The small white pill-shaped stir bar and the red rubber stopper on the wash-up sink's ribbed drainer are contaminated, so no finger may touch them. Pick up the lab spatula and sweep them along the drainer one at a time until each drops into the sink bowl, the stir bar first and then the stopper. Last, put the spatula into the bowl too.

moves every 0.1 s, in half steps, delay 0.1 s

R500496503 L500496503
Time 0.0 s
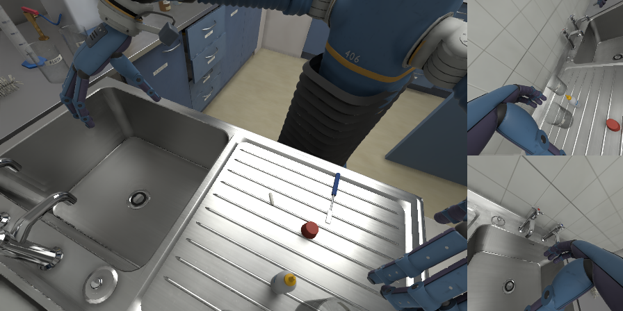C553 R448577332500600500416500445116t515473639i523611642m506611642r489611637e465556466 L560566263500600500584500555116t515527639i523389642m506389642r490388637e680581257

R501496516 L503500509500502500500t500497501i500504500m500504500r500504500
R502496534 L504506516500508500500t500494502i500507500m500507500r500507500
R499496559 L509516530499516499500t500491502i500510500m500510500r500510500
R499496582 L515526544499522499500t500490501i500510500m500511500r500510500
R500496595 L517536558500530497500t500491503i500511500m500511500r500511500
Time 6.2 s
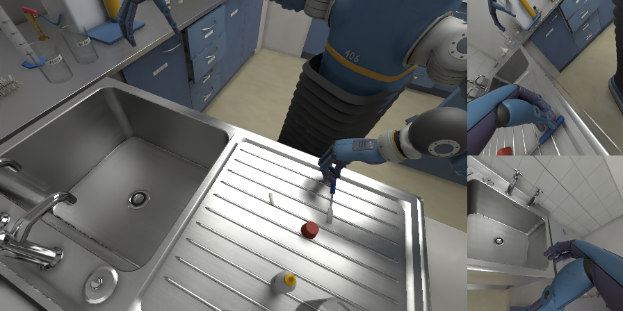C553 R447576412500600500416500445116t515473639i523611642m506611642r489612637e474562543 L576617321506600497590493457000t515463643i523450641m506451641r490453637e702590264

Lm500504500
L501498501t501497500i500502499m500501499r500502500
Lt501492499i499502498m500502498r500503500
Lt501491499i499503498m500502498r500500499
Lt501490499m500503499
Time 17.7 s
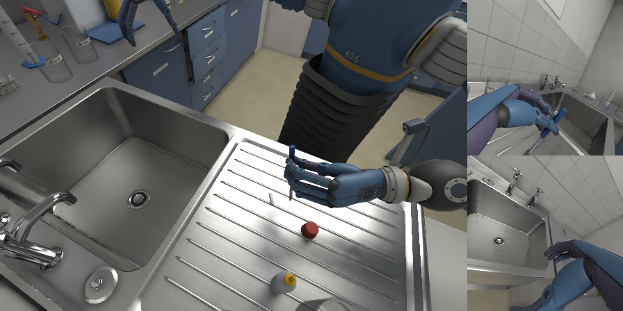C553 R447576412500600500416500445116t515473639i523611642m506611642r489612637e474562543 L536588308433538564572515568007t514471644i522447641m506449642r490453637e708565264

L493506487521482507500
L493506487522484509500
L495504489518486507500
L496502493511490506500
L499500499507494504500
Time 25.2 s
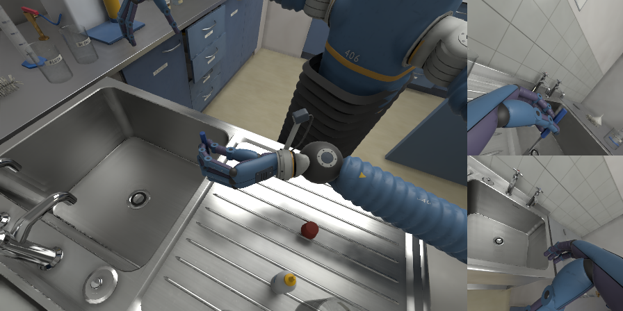C553 R447576413500600500416500445116t515473639i523611642m506611642r489612637e474562543 L492591319420517558559504580007t515470645i523448641m506449642r489453638e659596259

L476504515
L470498515
L470494515
L477494514
L489496508
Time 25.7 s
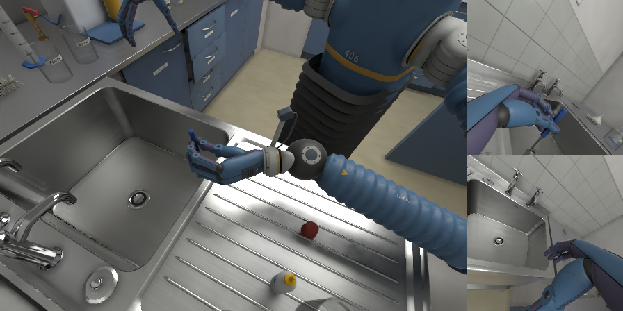C553 R447576413500600500416500445116t515473639i523611642m506611642r489612637e474562543 L485592322421517558560504580007t515470645i523448641m506449642r489453638e652600260

hold
hold
hold
hold
Lt501480498m500508495
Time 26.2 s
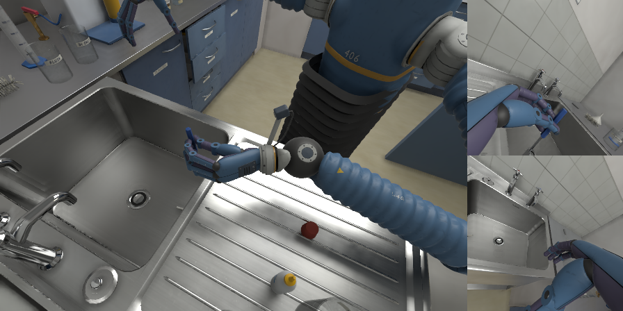C553 R447576413500600500416500445116t515473639i523611642m506611642r489612637e474562543 L484592323420517558560505580007t515470645i523448641m506449642r489453638e650600260

hold
hold
hold
L511492495499500499500
L521482488
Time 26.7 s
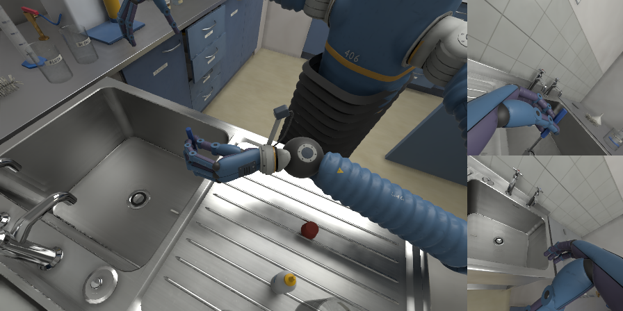C553 R447576413500600500416500445116t515473639i523611642m506611642r489612637e474562543 L484592323420517558560505580007t515470645i523448641m507449642r489453638e650600260

L539470479497500497500e540460487
L556460471497500494500e555442485
L571454462496500493500e575432486
L581458455494502491500e591430490
L586468450494502491500e598438497
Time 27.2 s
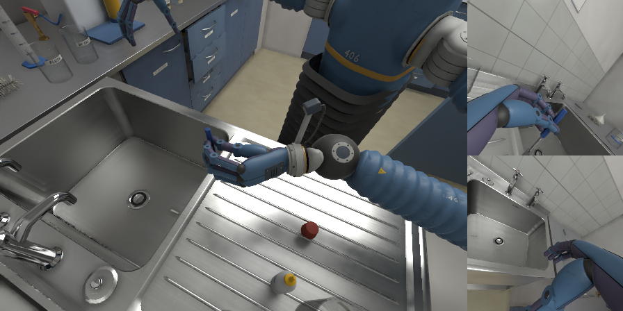C553 R447576413500600500416500445116t515473639i523611642m506611642r489612637e474562543 L497584315421523557560504580007t515470645i523448641m507449642r489452638e662588257

L590476449494502491500e600446506
L591488448494500491500e606452512
L591496448494500491500e606456517
L591498448494502491500
L593498449493502490500
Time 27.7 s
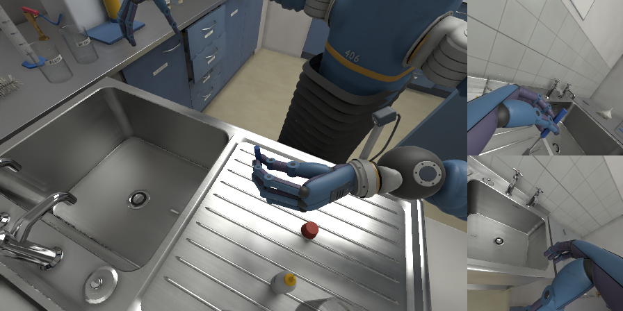C553 R447576412500600500416500445116t515473639i523611642m506611642r489612637e474562543 L521581301424531556560503580007t515470645i523448641m507449642r489452638e691574259

L593498449493500490500
L588502451494500491500
L580504456494502491500
L569504462496502493500
L550502474496500496500
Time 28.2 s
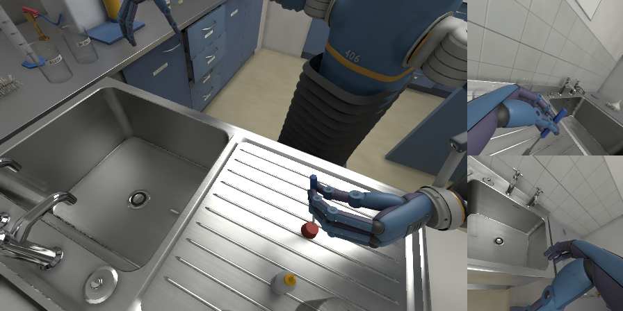C553 R447576412500600500416500445116t515473639i523611642m506611642r489612637e474562543 L544583288427540555561503579007t515470645i523448641m507449642r489452638e718567268

L530502485497500497500
L514500495
hold
hold
hold
hold
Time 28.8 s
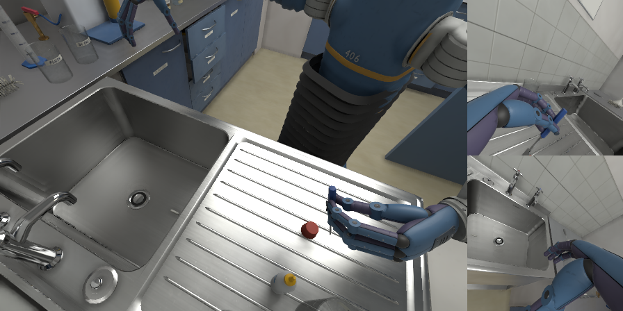C553 R447576412500600500416500445116t515473639i523611642m506611642r489612637e474562543 L550584284427542554561503579007t515470645i523448641m507449642r489452638e725566272

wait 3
L500506503
L500520506
L500538506501498499500
L496546507
L481538512503498500500
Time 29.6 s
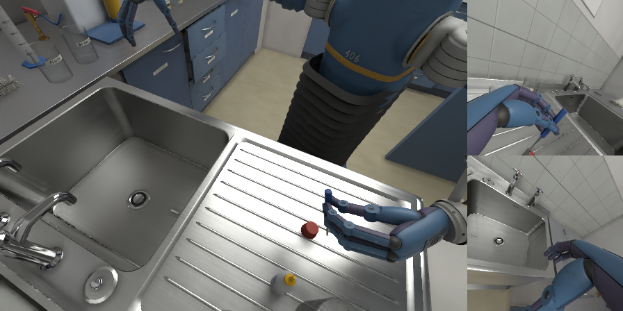C553 R447576412500600500416500445116t515473639i523611642m506611642r489612637e474562543 L549589285427542554561502580007t515470645i523448641m507449642r489452638e725567272

L467520518
L456506523
L450500529
L447496529
L447496529e437506472
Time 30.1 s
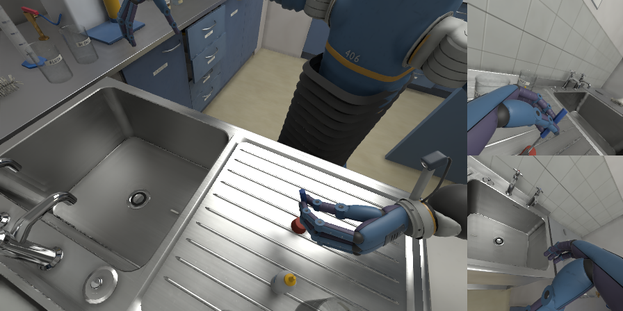C553 R447576412500600500416500445116t515473639i523611642m506611642r489612637e474562543 L540595289427542554560501580007t515470645i523448641m507449641r489453637e715569267

L447496529t500480498i498508497m499507497r501501500
L447494529
L446496527
L446496527500498500500
L449496527
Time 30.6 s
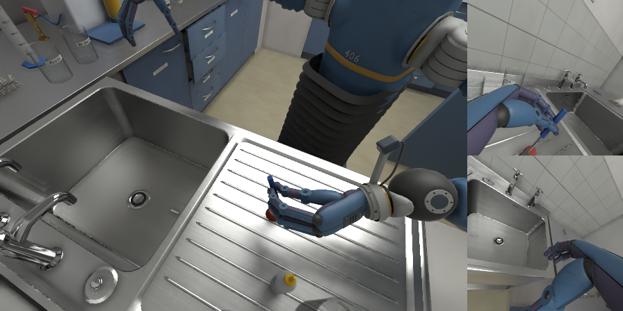C553 R447576412500600500416500445116t515473639i523611642m506611642r489612637e474562543 L526595296427542554560501580007t514470644i523448641m506449642r490453638e699572261

L449494527
L449496527
L447498529
L447496529e431508489
L447496526
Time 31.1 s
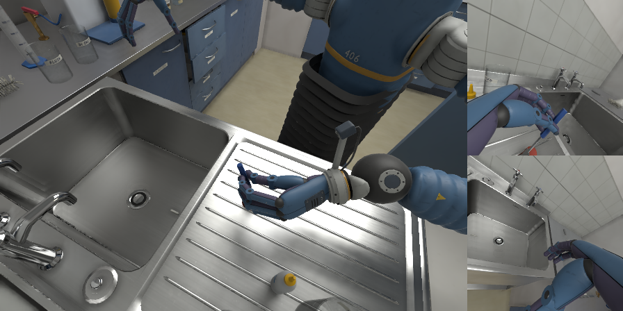C553 R447576412500600500416500445116t515473639i523611642m506611642r489612637e474562543 L512595303427542554559500580007t514470644i523448642m506449642r490453638e682576257

L447496526
L449498527
L449496527
L453496526
L463496519
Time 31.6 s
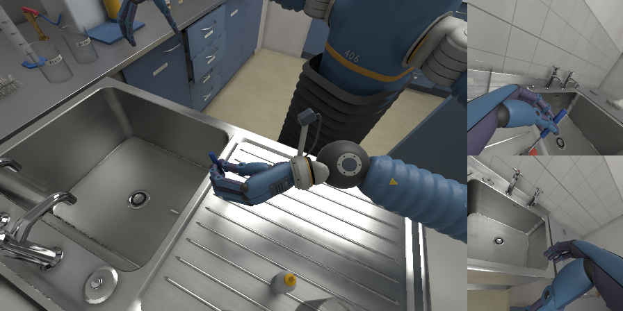C553 R447576413500600500416500445116t515473639i523611642m506611642r489612637e474562543 L497595310427542554559500580007t514470644i523448642m506449642r490453638e664578256

L476496512e465500501
L489496508e480498500
Lt502480498
L503498500
hold
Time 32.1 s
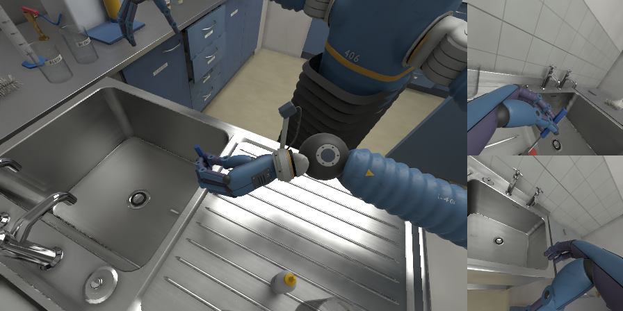C553 R447576413500600500416500445116t515473639i523611642m506611642r489612637e474562543 L491595313427542554559501580007t514470644i523448642m506449642r490453638e657579256

hold
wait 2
L504498499
hold
L504496499
hold
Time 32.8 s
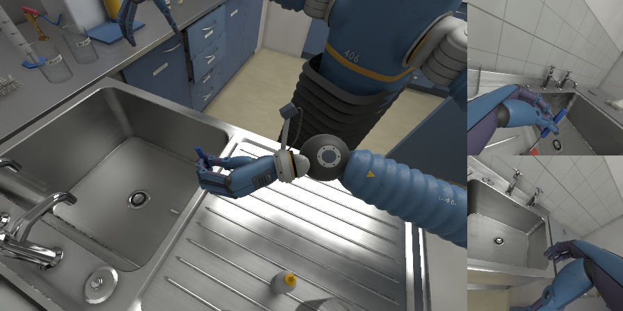C553 R447576413500600500416500445116t515473639i523611642m506611642r489612637e474562543 L491595313427542554559501581007t515470644i523448642m506449642r490453638e657579256

hold
L506498503
L508500506500502500500
L498498510
L483496514
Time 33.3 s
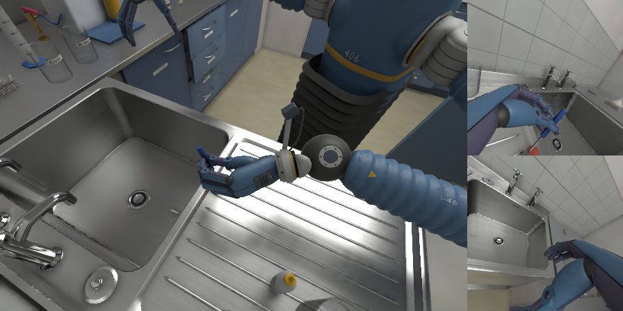C553 R447576413500600500416500445116t515473639i523611642m506611642r489612637e474562543 L492595313427542554560501580007t515470644i523448642m506449642r490453638e658579256

L476490515
L479482512
L484472510
L487468507
L486468508
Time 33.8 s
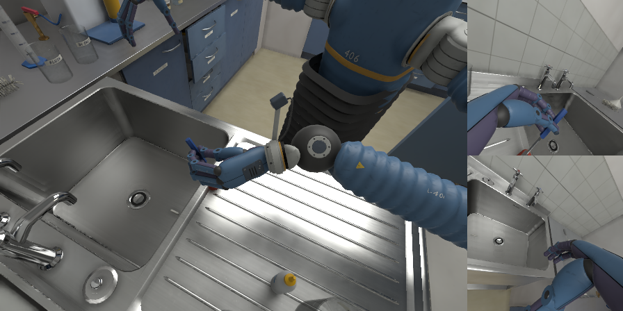C553 R447576413500600500416500445116t515473639i523611642m506611642r489612637e474562543 L487591316427542554560500580007t515470644i523447642m506449642r490453637e652579256

L483470511e469484502
L483474511
L486478508
L493486504
hold
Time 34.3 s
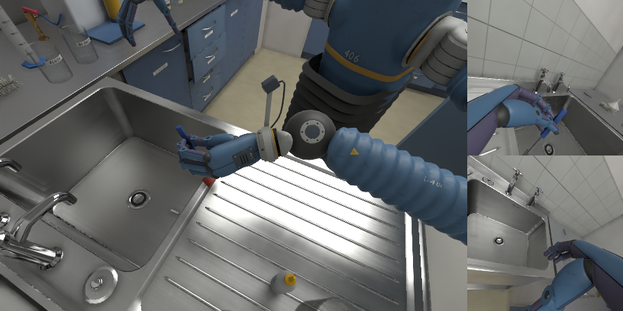C553 R447576413500600500416500445116t515473639i523611642m506611642r489612637e474562543 L482586319427542554560500580007t515470644i523447642m506449642r490453638e646575256

hold
hold
L511506497
L517514495
L514524495
L507528499
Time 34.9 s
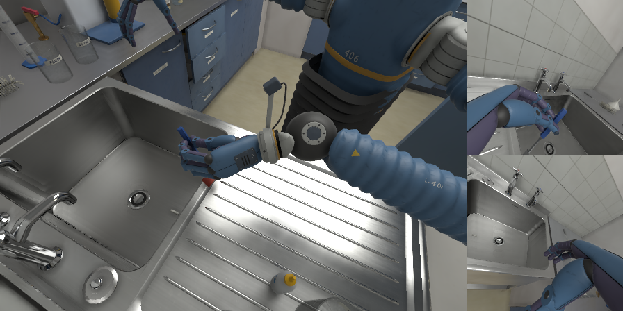C553 R447576413500600500416500445116t515473639i523611642m506611642r489612637e474562543 L484587318427542554560501580007t515470644i523447642m506449642r490453638e647576256

L490524507
L473514515
L463504519t500480498i499509497m499509496e452506508
L461500521
L467496518t500482498m500512495r500503499
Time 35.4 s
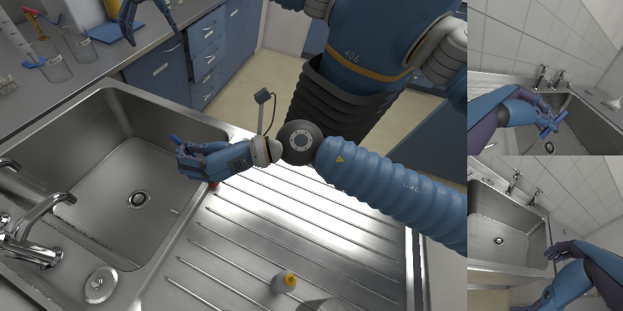C553 R447576413500600500416500445116t515473639i523611642m506611642r489612637e474562543 L479593320427542554560500580001t516467644i522451640m506449642r490453638e642580257

L474498514t502484497i498509497m500507499
L489496508r500502499
Lt501483497i498510497r500501499
L503496500t501482497i498510496
Li498510496
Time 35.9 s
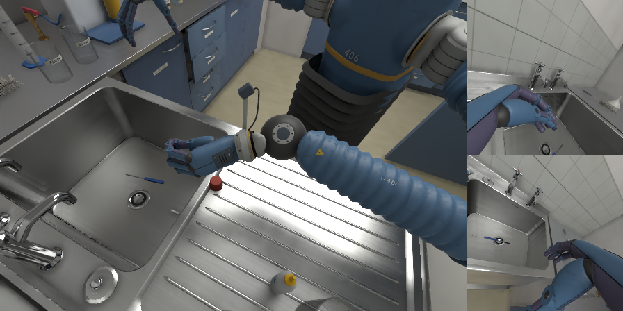C553 R447576413500600500416500445116t515473639i523611642m506611642r489612637e474562543 L473593323427542554560500580000t515461643i522453641m506455642r490456636e636581258

Lt502481497i498510496
Lt501485498i498509497
Lt500494499i500504499m500502499r500498501
Lt500499500i500501500m500501500
Lt500499499m500500501
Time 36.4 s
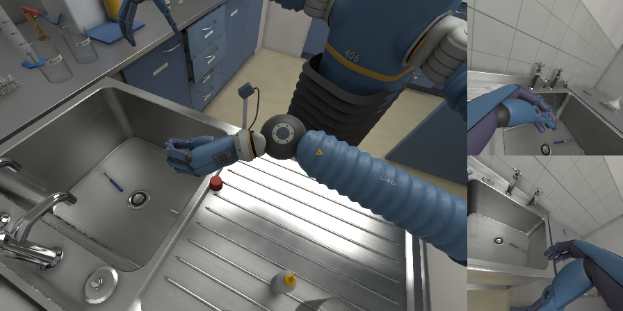C553 R447576413500600500416500445116t515473639i523611642m506611642r489612637e474562543 L473593323427542554560501580000t515462643i523453642m506455642r490456636e636581258

hold
Rr500492501 Lr500499500
Rr499460496 Lm500501499
Ri501500500r500427466
Rr502434445 Li500502499r500499500
Rr502466441 Lt500498500
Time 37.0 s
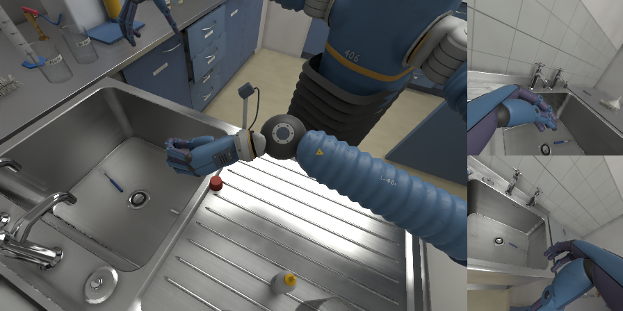C553 R447576413500600500416500445116t515473639i523611642m506611642r489583636e474562543 L473593323427542554560501580000t515463643i523453642m506455642r490454637e636581258

Rr502492466
hold
Rr500500497 Lr500499500
Li499502499
R503498497499500499500
R506500492496500496500
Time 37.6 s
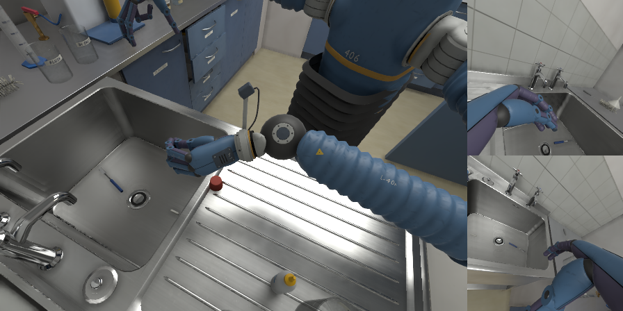C553 R447576413500600500416500445116t515473639i524611642m506611642r491531571e474562543 L473593323427542554560501580000t515464643i524453642m506455642r490452637e636581258

R509502486494502491500 Lr500499500
R510504482490504487500e497498494 Li499503500
R512506478489504483500e497496494
R515506472486506480500e496498490
R516508465483508474500e495502489 Lt500496500i500502499r500499500
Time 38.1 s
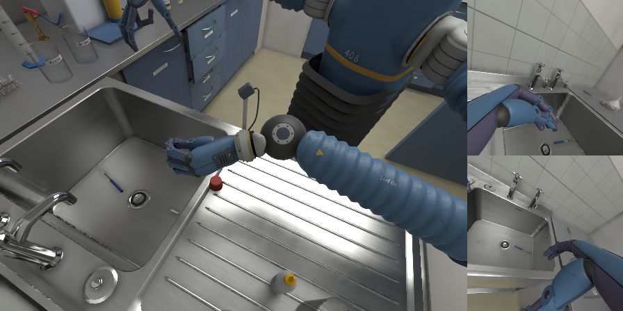C553 R448578409508600494415504447116t515473639i524611642m506611642r491532571e474562543 L473593323427542554560500580000t515464643i523453642m506455642r490451637e636581258

R518508461479508470500e495502486
R519506456478510466500e495502489 Lm500501500
R521502452477514461500e495500489
R519496451475518457500e493502484 Li499502499r500499500
R516490448474520453500e493502484
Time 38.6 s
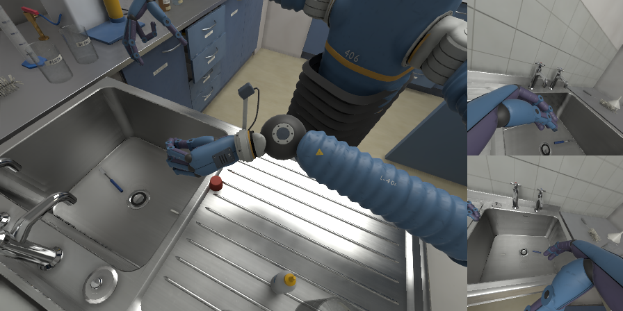C553 R454580398533592477414518452116t515473639i524611642m506611642r491532571e473561540 L473593323427542554560500580000t515464644i523454642m506455642r490450637e636581258

R512486444473524446500e493500484
R507480441471528442500e493496482
R500474442471530439500e493498482
R490468443473534434500e492504480
R475464443473538429500e492504480
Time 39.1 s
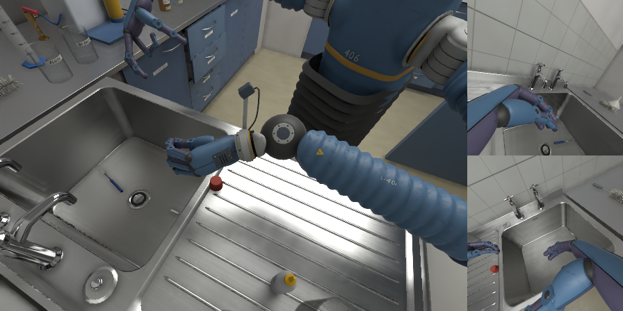C553 R458574380563554444423552462116t515473639i524611642m506611642r491532571e472560537 L473593323427542554560501580000t515464644i523454642m506455642r490449637e636581258

R460460444473542426500e492498477
R444456448473544423500e492498477
R430456454474546419500e492500477
R417464458476548415500e491500473
R410466462476548412500e492496474
